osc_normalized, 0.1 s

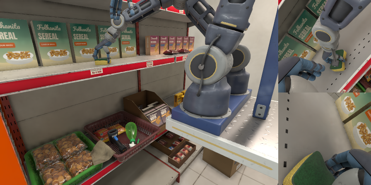R 737 201 1208, 1 1 -100, 71 71 1, 45, tips 13 9 105, 18 67 106, 3 66 105, -10 64 103. L 526 200 1398, 0 0 -100, -100 0 0, 81, tips 13 10 103, 18 -89 104, 3 -89 105, -11 -90 102. Camera 26 607 1281, 69 -65 -31, -69 -72 -4

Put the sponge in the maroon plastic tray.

[-0.047, -0.041, 0.018, 0.000, 0.000, 0.000, 0.25, 0.000, 0.000, 0.000, 0.000, 0.000, 0.000, -0.001, 0.006, 0.004, 0.000, 0.000, 0.000, 0.000, 0.000, 0.000, 0.000, 0.000, 0.000, -1.00, 0.000, 0.000, 0.000, 0.000, 0.000, 0.000, 0.000, 0.000, 0.000, 0.000, 0.000, 0.000]
